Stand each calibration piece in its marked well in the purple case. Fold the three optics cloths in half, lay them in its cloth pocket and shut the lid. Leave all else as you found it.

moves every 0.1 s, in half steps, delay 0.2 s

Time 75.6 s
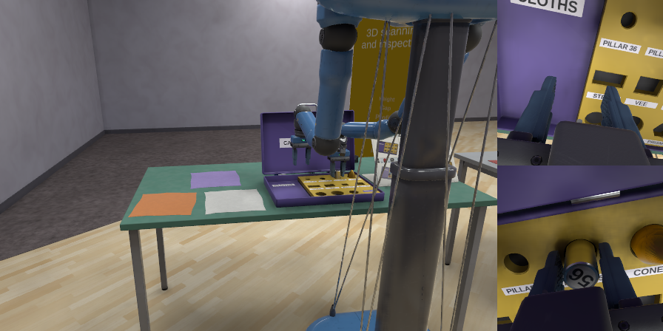C517 R608640669500600500599500514044e652562605 L559617645500600500599500514050e569573567

hold
R502474499 L507500503506500501500
R504446499500502500503 L515502507514500502497
R512434496506502501500 L522502507521500502500
R524436493511500502500 L527504507525500504500
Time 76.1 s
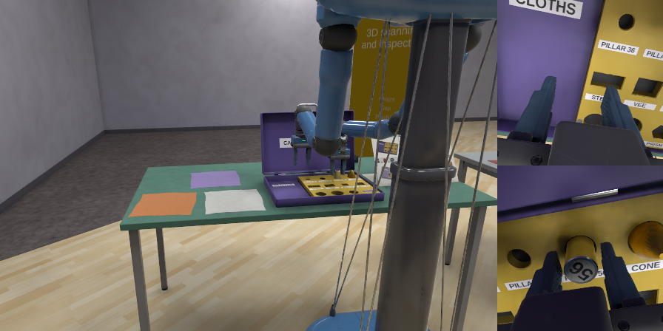C517 R608636669500600500599500514044e652562604 L560617645500600503599500514050e569574566

R546456489520500503500 L529504509528500505500
R567478487528500502500 L527502510527500503500
R577488484532500504500 L527502510527500503500
R577488484533500506504 L530502511528500505500
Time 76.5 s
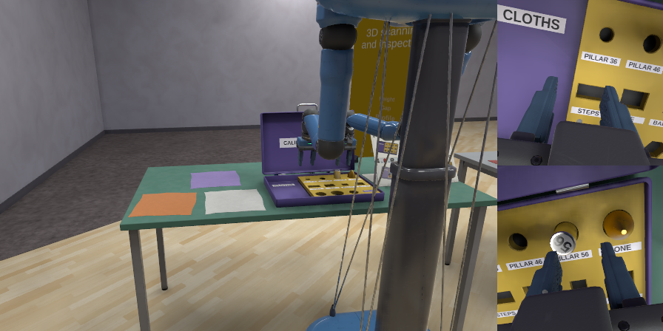C517 R615625667498599512599501513044e659568596 L565618647497598522599500514047e571574557

R577490484535500504500 L530502511528500505497
R576488485534500503500 L527502510527500503500
R572488483532500504500 L523504508524500503500
R566488485530500504500 L523502508524502503500
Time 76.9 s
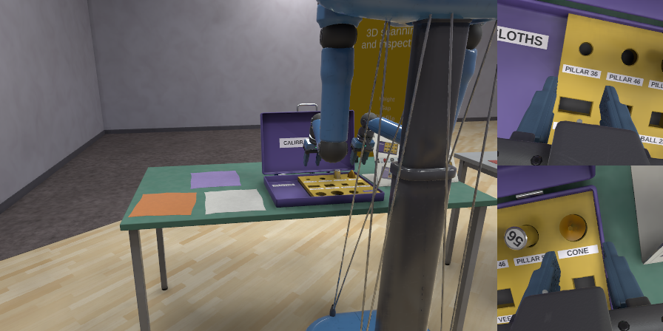C517 R632622664494593537599501513048e673574576 L572619650494591541599501514047e571574547

R552490490524500503500 L519500506518502502500
R537494493518502502500 L513500505513500501500
R519498496
L501502502503500500500
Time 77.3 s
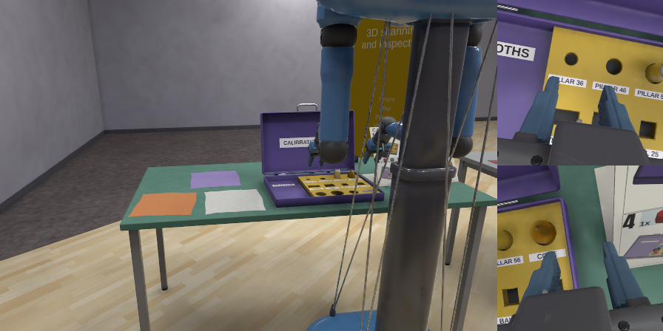C517 R645619661492583554599501513048e682574558 L577619651493583555599500513044e569574540

R500500500502500499500
R500500500
hold
hold
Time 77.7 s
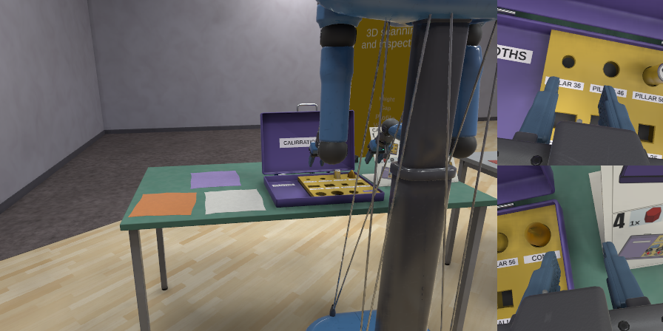C517 R646619661493582557599500513048e684573554 L577619652492582557599500513044e569573539

B500502500
B499505500
B499508500
B499511500
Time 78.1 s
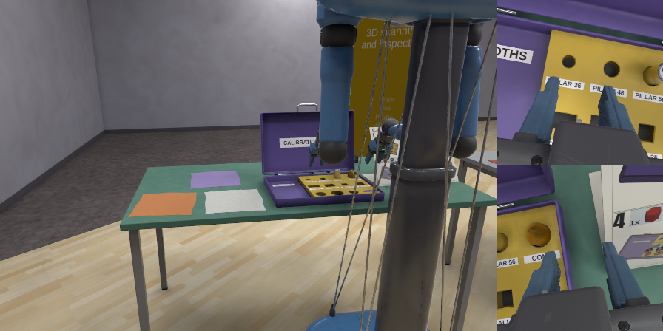C517 R646619660492582557599500513048e683573554 L577619652492582557599500513044e568573539

B498515500
B498518500
B498521500
B497524500
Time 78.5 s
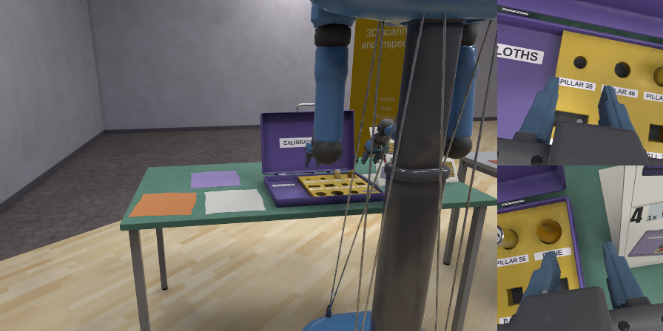C517 R641619659492582557599500513048e679573553 L571619650492582557599500513044e564573538

B496527501
B496530501
B496533500
B496535500
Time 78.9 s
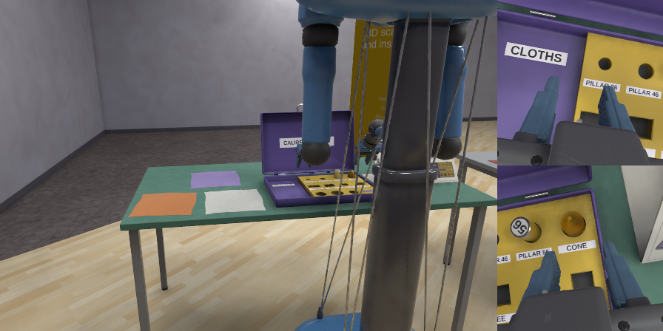C517 R630619656492582557599500513048e668573550 L560619647492582557599500513044e553573535

B496538500
B495540500
B494543500
B494545501
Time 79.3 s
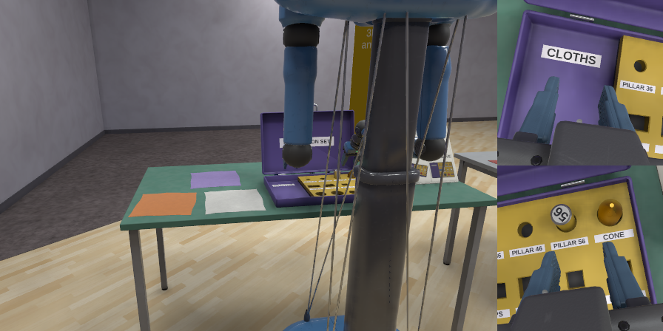C517 R614619652492582557599500513048e653573546 L544619643492582557599500513044e538573531

B495547501
B494549500
B494551500
B494552501
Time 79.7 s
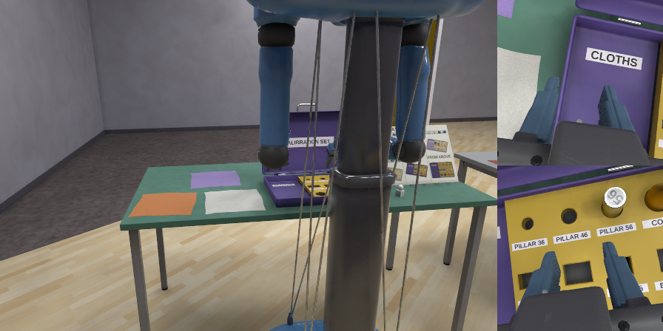C517 R593619647492582557599500513048e634573542 L524619638492582557599500514044e519573526

B494553501
B493554500
B493555500
B493556501
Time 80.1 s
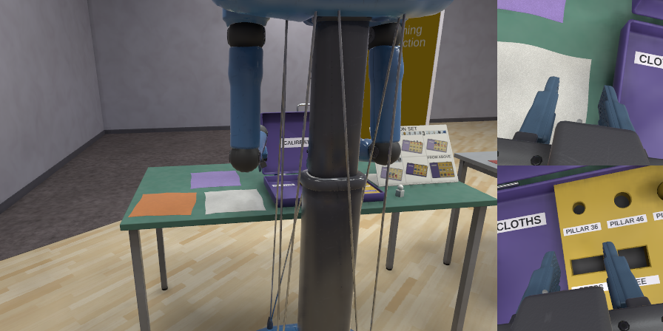C517 R570619641492582557599500513048e611573536 L501619632492582557599500514044e496573520

B493557501
B493558500
B493558500
B493557500
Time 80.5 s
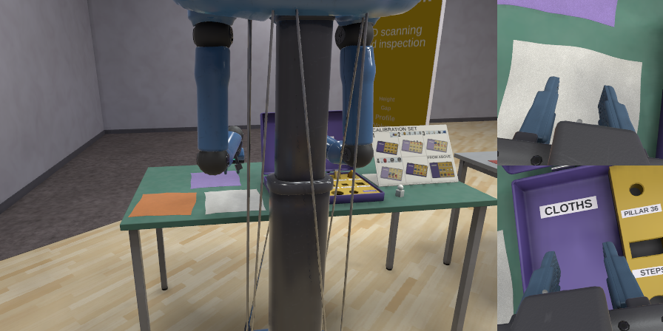C517 R546619635492582557599500514048e586573529 L476619625492582557599500514044e472573514

B493557501
B493557501
B493556500
B493556500
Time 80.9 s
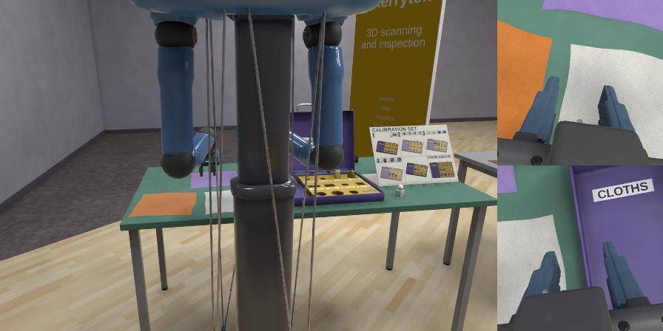C517 R520619628492582557599500514048e561573523 L451619619492582557599500514044e446573507

B493555501
B494554501
B494552500
B494551500
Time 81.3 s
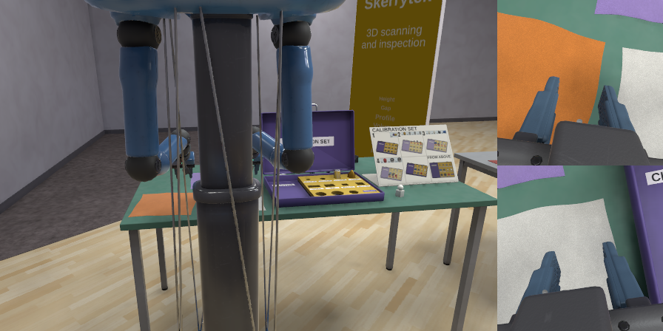C517 R496619622492582557599500514048e537573516 L426619612492582557599500514044e422573500

B494549500
B494547501
B494546501
B495544500
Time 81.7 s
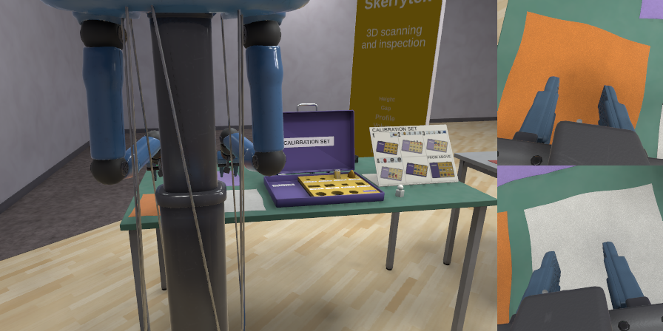C517 R474619616492582557599500514048e515573510 L404619606492582557599500514044e400573494

B495541500
B495538500
B495536500
B496534501
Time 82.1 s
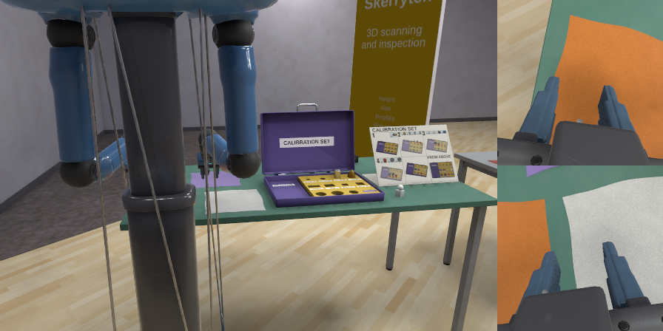C517 R455619611492582557599500514048e495573505 L385619601492582557599500514044e381573489

B496531501
B497528500
B497525500
B497522500
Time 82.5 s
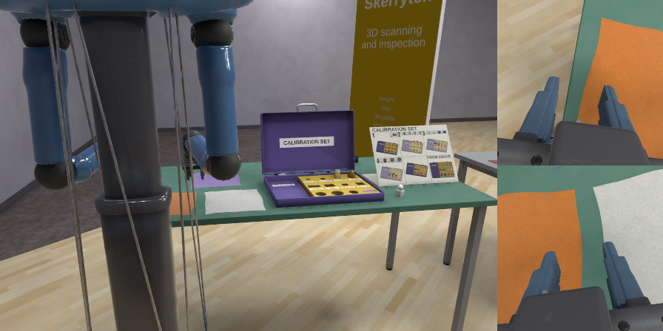C517 R440619607492582557599500514048e481573501 L371619597492582557599500514044e366573485

B498519500
B498516500
B498512500
B499509500
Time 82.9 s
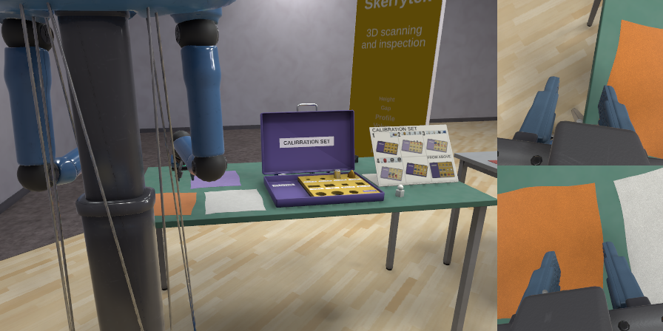C517 R431619604492582557599500514048e471573499 L362619595492582557599500514044e356573482

B500506500
hold
B500502499
B500504497
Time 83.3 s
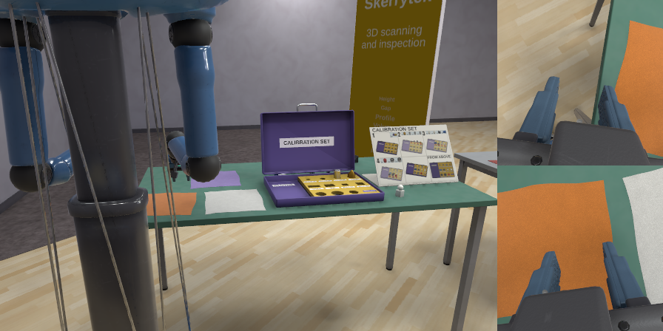C517 R428619603492582557599500514048e466573498 L358619594492582557599500514044e352573481

B500507494
B500511491
B500514488
B501517486
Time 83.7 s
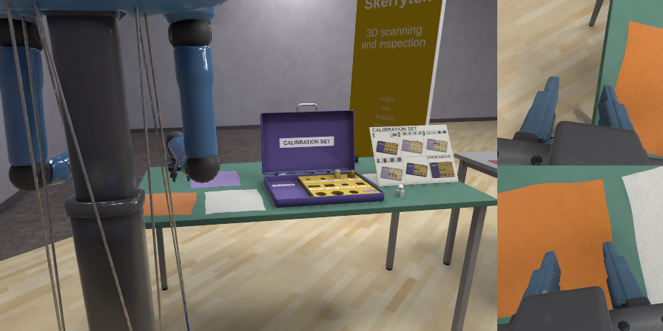C517 R428619603492582557599500513048e465573497 L358619594492582557599500513044e350573482

B501520483
L500500500 B501524480
B501527478
B501529476
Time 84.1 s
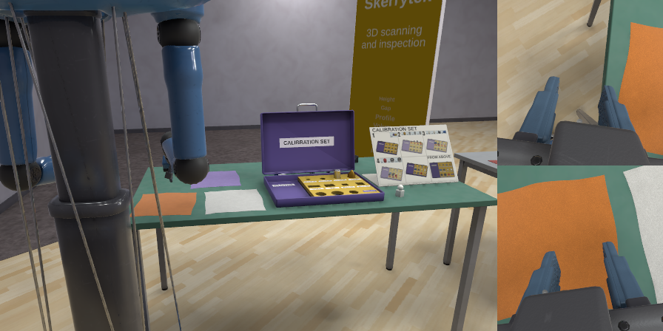C517 R425619601495582557600500508048e458573494 L355619596495582557600500508044e343573484

B502532473
B502535470
B502538468
B502540466
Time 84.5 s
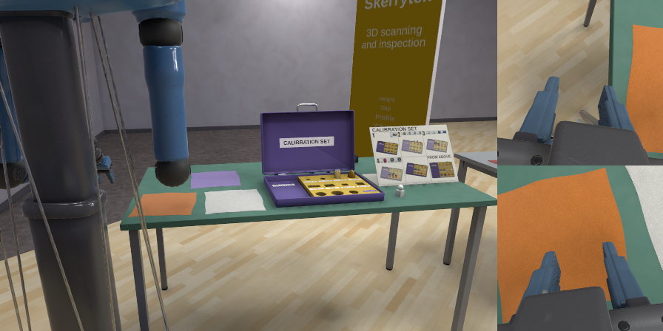C517 R421619598500582558600500500048e446573489 L351619598500582558600500500044e330573487

B503543464
B503545462
B503547460
B503549459
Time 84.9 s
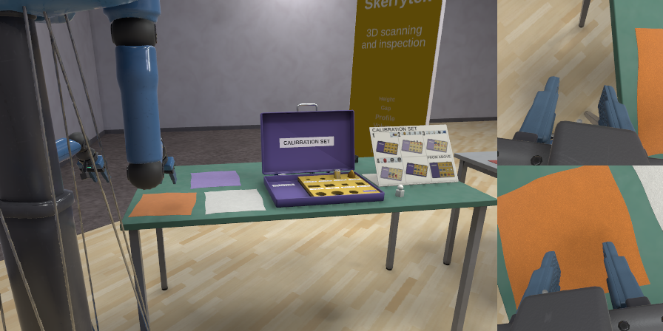C517 R415619595506582557599500489048e428573484 L345619603506582557599500490044e313573495

B503551457
B503553455
B503555454
B504556453
